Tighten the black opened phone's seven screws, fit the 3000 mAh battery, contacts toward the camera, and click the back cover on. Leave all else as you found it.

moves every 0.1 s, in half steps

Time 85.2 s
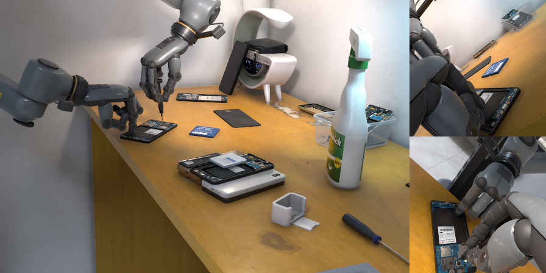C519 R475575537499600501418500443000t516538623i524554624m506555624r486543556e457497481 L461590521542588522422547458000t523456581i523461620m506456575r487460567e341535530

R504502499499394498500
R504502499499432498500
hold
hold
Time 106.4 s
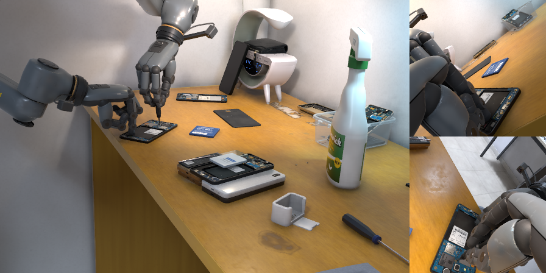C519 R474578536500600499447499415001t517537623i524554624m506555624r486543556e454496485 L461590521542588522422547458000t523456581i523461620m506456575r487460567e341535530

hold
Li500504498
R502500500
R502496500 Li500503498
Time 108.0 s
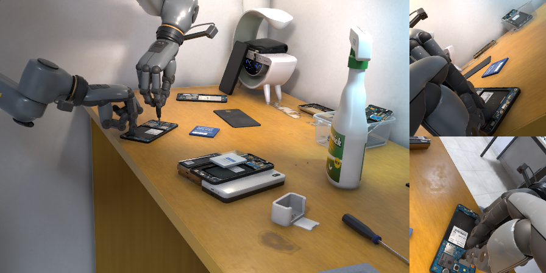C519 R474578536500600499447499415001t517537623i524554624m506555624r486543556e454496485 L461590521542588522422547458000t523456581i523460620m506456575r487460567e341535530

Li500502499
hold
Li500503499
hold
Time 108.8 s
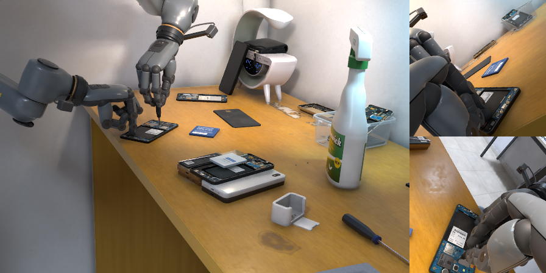C519 R474577536500600499447499415001t517537623i524554624m506555624r486543556e454496485 L461590521542588522422547458000t523456581i523460621m506456575r487460567e341535530

R502494500
hold
R502504500
R504508501
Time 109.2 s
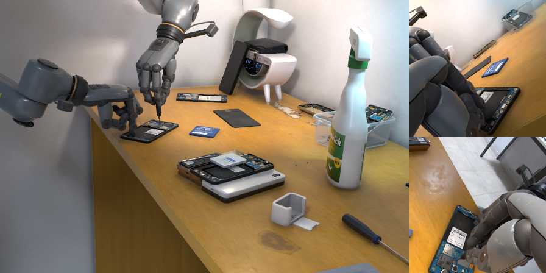C519 R474577536500600499447499415001t517537623i524554624m506555624r486543556e455496485 L461590521542588522422547458000t523456581i523460621m506456575r487460567e341535530

R501508502
hold
Li500503498
R502502500
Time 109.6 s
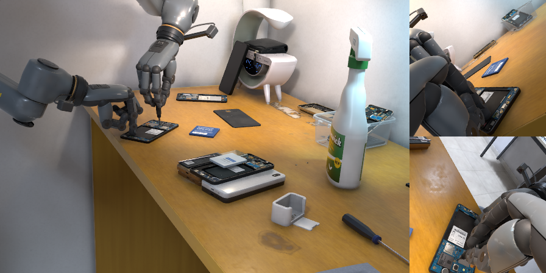C519 R474578536500600499447499415001t517537623i524554624m506555624r486543556e454496486 L461590521542588522422547458000t523456581i523460620m506456575r487460567e341535530

hold
Li500503499
hold
Li500503498
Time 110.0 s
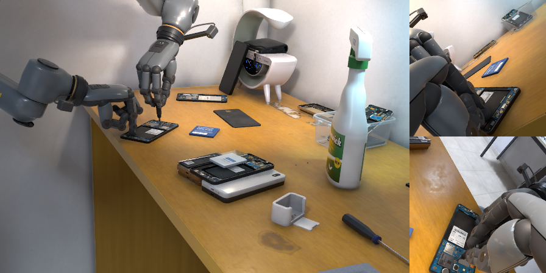C519 R474578536500600499447499415001t517537623i524554624m506555624r486543556e454496486 L461590521542588522422547458000t523456581i523460621m506456575r487460567e341535530

Li500503498
hold
hold
Rt501516494 Li500504498
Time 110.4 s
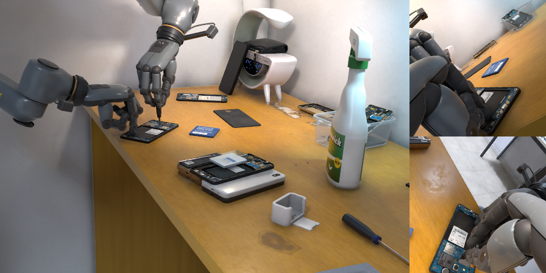C519 R474578536500600499447499415001t517537623i524554624m506555624r486543556e454496486 L461590522542588522422547458000t524456581i523460620m506456575r487460567e341535530

hold
hold
R502498500 Li500505498
R502494500
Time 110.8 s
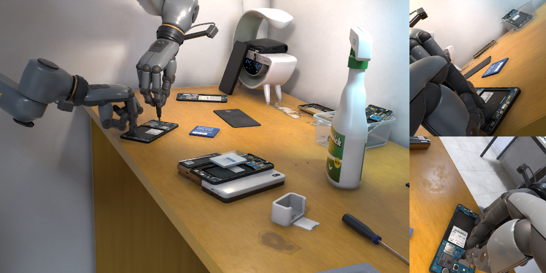C519 R474577536500600499447499415001t517537623i524554624m506555624r486543556e454496485 L461590522542588522422547458000t524456581i523460620m506456575r487460567e341535530

R502494500
hold
R504504501 Li500504497
R504508501 Li500504498
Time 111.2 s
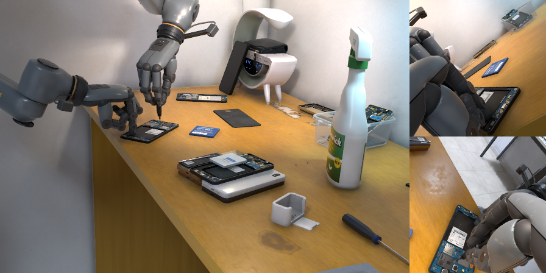C519 R475577536500600499447499415001t517537623i524554624m506555624r486543556e454496485 L461590522542588522422547458000t523456581i523460620m506456575r487460567e341535530

hold
R500504500
R500504500 Li500503498
hold
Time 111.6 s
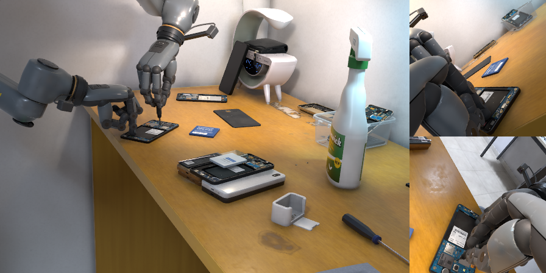C519 R475578536500600499447499415001t517537623i524554624m506555624r486543556e454496486 L461590521542588522422547458000t523456581i523459621m506456575r487460567e341535530

Li500503498
hold
hold
Li500504498
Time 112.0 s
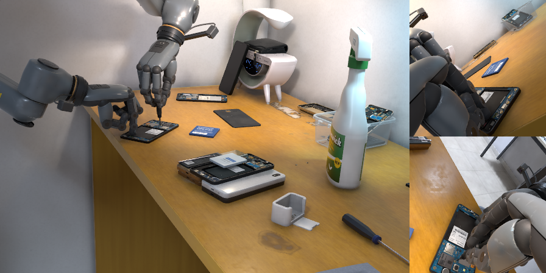C519 R475578536500600499447499415001t517537623i524554624m506555624r486543556e454496486 L461590522542588522422547458000t524456581i523459620m506456575r487460567e341535530

hold
hold
hold
Li500505498
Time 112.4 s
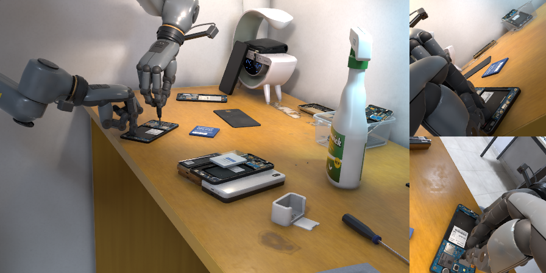C519 R475578536500600499447499415001t517537623i524554624m506555624r486543556e454496486 L461590522542588522422547458000t524456581i523460620m506456575r487460567e341535530

hold
hold
R502492500
R502484500 Li500504497
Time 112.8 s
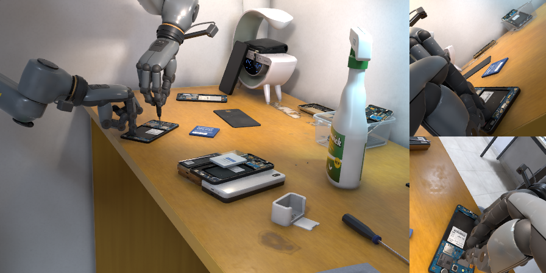C519 R475577536500600499447499415001t517537623i524554624m506555624r486543556e454496485 L461590521542588522422547458000t523457581i523460621m506456575r487460567e341535530

R504488501 Li500504498
hold
R502506500 Li500503498
R502510500
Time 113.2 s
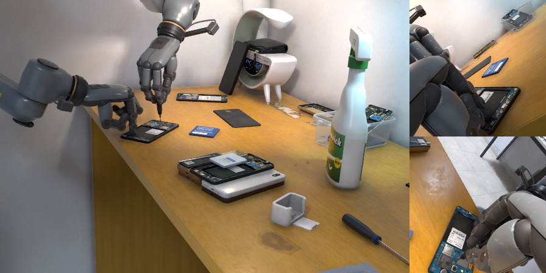C519 R475576536500600499447499415001t517537623i524554624m506555624r486543556e455496485 L461590521542588522422547458000t523456581i523459621m506456575r487460567e341535530

R502510500 Li500503498
R501508502
R502508500 Li500503498
Li500504498
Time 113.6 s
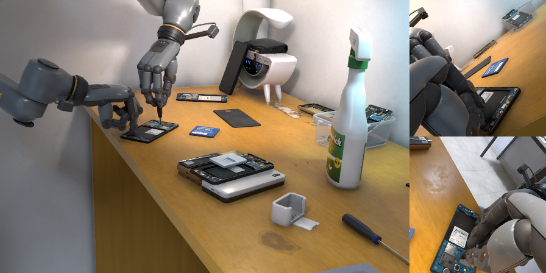C519 R475578536500600499447499415001t517537623i524554624m506555624r486543556e454496486 L461590522542588522422547458000t524456581i523459620m506456575r487460567e341535530

R500504500
Li500505498
hold
Li500505497
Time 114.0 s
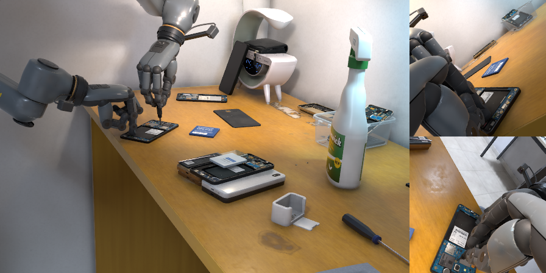C519 R475578536500600499447500415001t517537623i524554624m506555624r486543556e454496486 L461590522542588522422547458000t523456581i523460620m506456575r487460567e341535530

hold
hold
hold
hold
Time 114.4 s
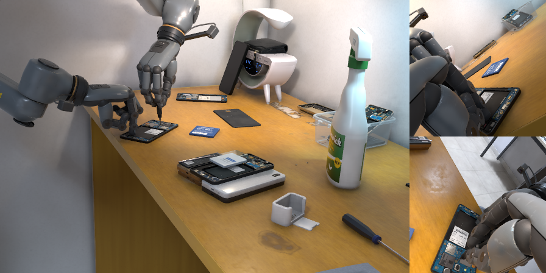C519 R475578536500600499447499415001t517537623i524554624m506555624r486543556e454496486 L461590522542588522423547458000t523456581i523461620m506456575r487460567e341535530

Li500505498
Li500505497
hold
hold
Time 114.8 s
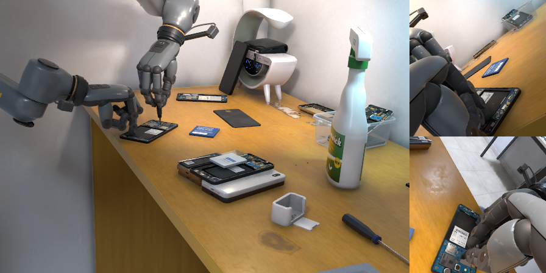C519 R475578536500600499447499415001t517537623i524554624m506555624r486543556e454496486 L461590522542588522422547458000t523456581i523461619m506456575r487460567e341535530

R500504502502528500500
R498506501502560500500t501519492i500494498m500488494 Li500505498
R498508501500586500500t501518493i500495498
R500508502500602500500t501520492i500493498 Li500505497
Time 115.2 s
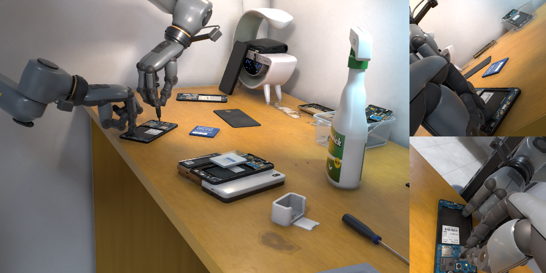C519 R474578536501600500420500441000t517538623i524554624m506556624r486543556e456497482 L461590522542588522422547458000t523456581i523461620m506456575r487460567e341535530

R501508502501610502500t501522491i500492497m500486493e536520420
R503506503501610502500t502523490i500491496m500485492
R503508503501610502500 Li500505497
R503508503501610502500
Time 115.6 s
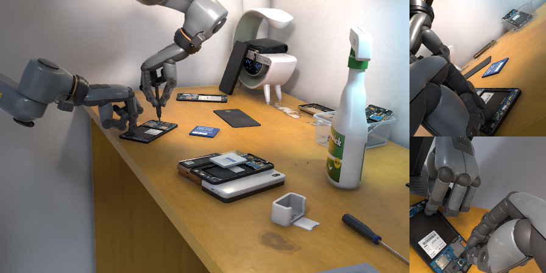C519 R474578538501600500401501516000t517538622i524553624m506556625r486543556e462502463 L461590522542588522423547458000t523456581i523462619m506456575r487460567e341535530

R506506501501612502500
R508506502501612502500e496524388
R508508502502608500500e489518401
R506508501500606500500e477522414
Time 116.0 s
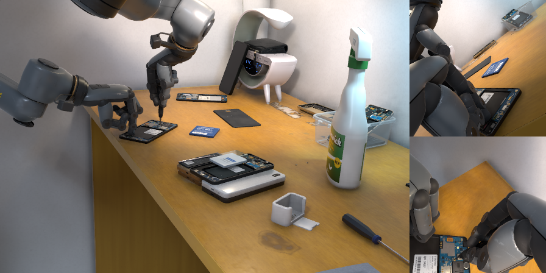C519 R475578538501600499452501588000t517539622i524553624m506556625r486543556e461507441 L461590522542588522422547458000t523456581i523462619m506456575r487460567e341535530

R506506501502604500500e463534430
R503506503504600501500 Li500505498
R503506503504602501500
R503506503502606500500e400584497
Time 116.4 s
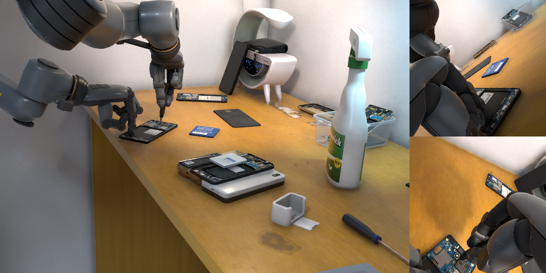C519 R476578538499600500525500597000t517539622i524554624m506556625r486543556e451517430 L461590521542588522422547458000t523457581i523462620m506456575r487460567e341535530

R504504501500610500500
R504504501500610500500i500492497m500484491 Li500504497
R504504501500580498500 Li500504497
R502504500500536498500 Li500503498
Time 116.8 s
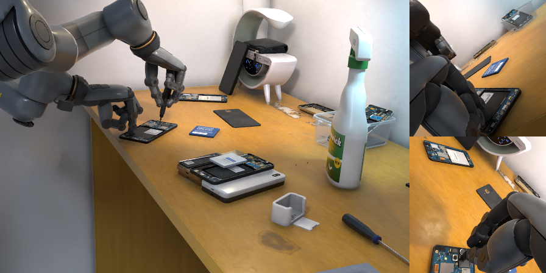C519 R476578539499600500576500564000t517539622i524554624m506556625r486543556e431531437 L461590522542588522422547458000t523456581i523462619m506456575r487460567e341535530

hold
hold
hold
hold
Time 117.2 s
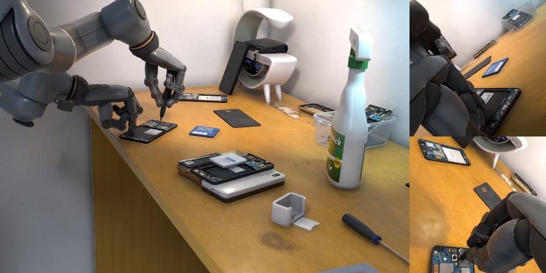C519 R476578538500600501579500562000t517539622i524554624m506556625r486543556e430531437 L461590522542588522422547458000t523456581i523462619m506456575r487460567e341535530

hold
hold
hold
hold
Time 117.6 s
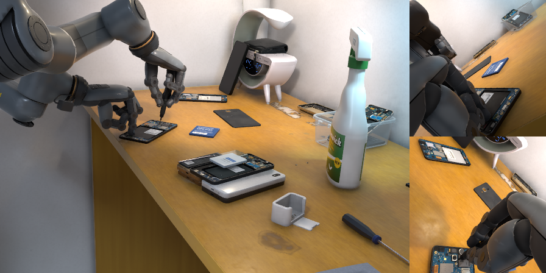C519 R476578538500600501579500562000t517539622i524554624m506556625r486543556e430531437 L461590521542588522422547458000t523456581i523462619m506456575r487460567e341535530

hold
hold
R502494500t502522491m500483490
R502484500498496500500
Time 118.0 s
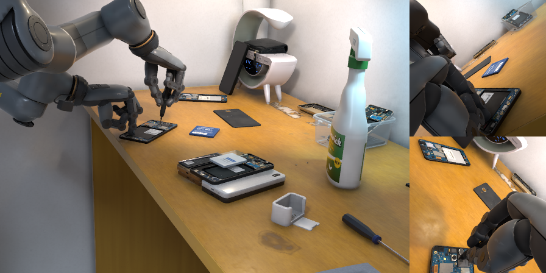C519 R476577538500600500579500562000t517539622i524554624m506556625r486543556e430531437 L461590522542588522422547458000t523456581i523462619m506456575r487460567e341535530

R502484500500478500500t502519492i500493497m500484491
R502494500500452500500t501514495i500495499m500487493
R501498502500422500500t501516494i500495498
R500498502500402500500t501518493i500493498m500485492
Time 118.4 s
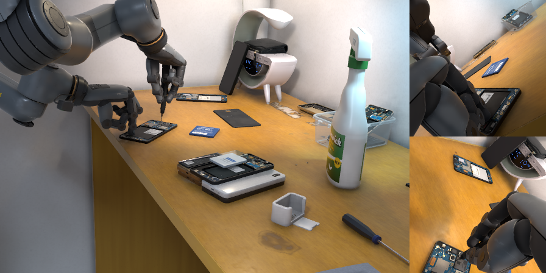C519 R476575539500600500546500589000t517538623i524554624m506556625r486543556e438527432 L461590521542588522422547458000t523456581i523462619m506456575r487460567e341535530

R500498502500394500500t502521491i500492497m500484491
R500500500500394500500t502523490i500491496
R500500498500394500500
R500498498500396502500
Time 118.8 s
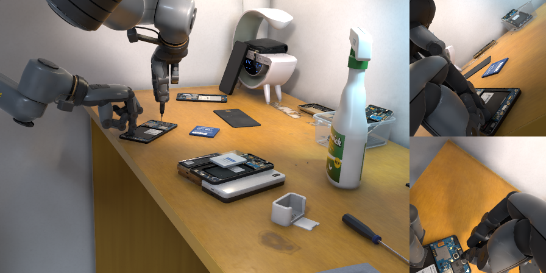C519 R475576538501600499470501596000t517538623i524553624m506556625r486543556e458511432 L461590521542588522422547458000t523456581i523462619m506456575r487460567e341535530

R500496502501428502500
R499496504501468502500
Rt502521491i500493497
Rt501514495i500496499m500487493
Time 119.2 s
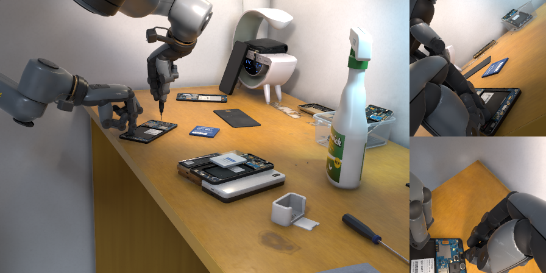C519 R475575538501600500449500586000t517538623i524554624m506556625r486543556e462506438 L461590521542588522422547458000t523456581i523462619m506456575r487460567e341535530

hold
hold
Ri500495498
hold
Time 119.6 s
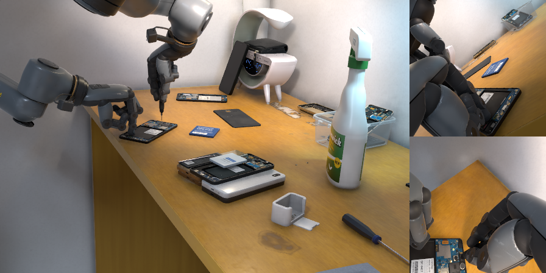C519 R475575538500600500449500586000t517538623i524554624m506556625r486543556e462506438 L461590521542588522422547458000t523456581i523462619m506456575r487460567e341535530

hold
hold
hold
hold
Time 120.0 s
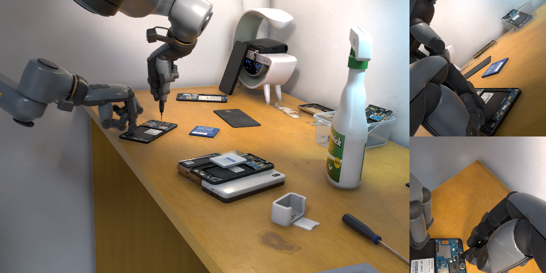C519 R475575538500600500449500586000t517538623i524554624m506556625r486543556e462506438 L461590521542588522422547458000t523456581i523462619m506456575r487460567e341535530

hold
R500502498500454500500
R499502498500410500500
R500500500500390500500t500517493i500495498
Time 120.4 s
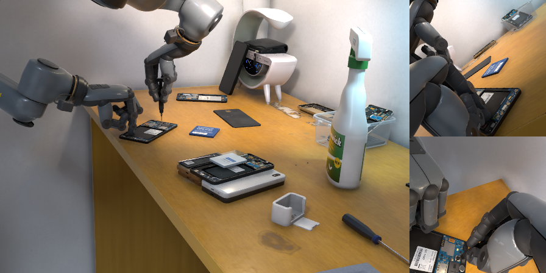C519 R475575538501600500425500566000t517538623i524554624m506556625r486543556e463504446 L461590521542588522422547458000t523456581i523462619m506456575r487460567e341535530

R500502500498388500500t501519492i500493498m500486492
R500502498498388500500t501522491i500492497m500484491
R501500496498386500500t502522490i500491496 Li500502499
R503500497498386500500m500484490
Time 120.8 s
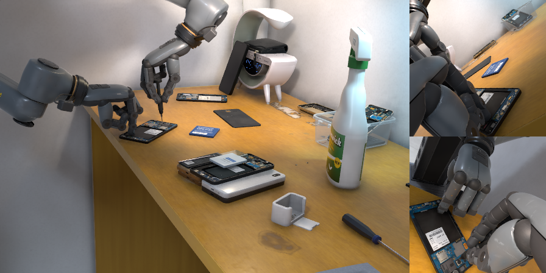C519 R475575537500600501402500480000t517538623i524553624m506556625r486543556e462499470 L461590521542588522422547458000t523456581i523462619m506456575r487460567e341535530

R505502497498388500500
R507502498498388500500
R507502498499394498500
R504502499499432498500
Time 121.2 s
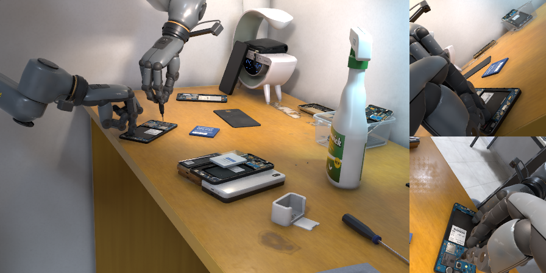C519 R476576536500600501443501418000t517538622i524553624m506556624r486543556e455496484 L461590521542588522422547458000t523456581i523462619m506456575r487460567e341535530

R502502500498474500500
R502502500498496500500
Rt500515495i500496499m500487493
Rt500514495 Li500502499
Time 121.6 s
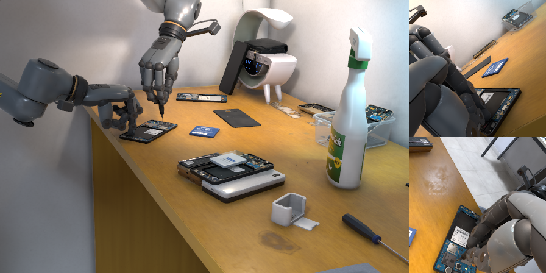C519 R476576536500600500447500415000t517538622i524554624m506556624r486543556e454496485 L461590521542588522422547458000t523456581i523462619m506456575r487460567e341535530

R502500500
hold
hold
hold
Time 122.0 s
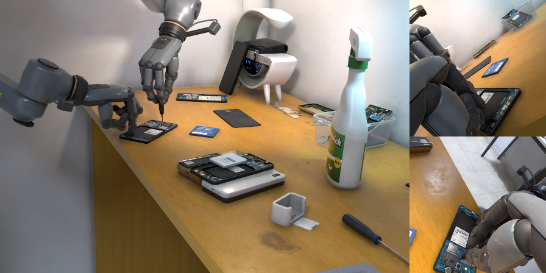C519 R476576536500600500447500415000t517538623i524554624m506555624r486543556e454496485 L461590521542588522422547458000t523456581i523462619m506456575r487460567e341535530

hold
hold
hold
R496504499
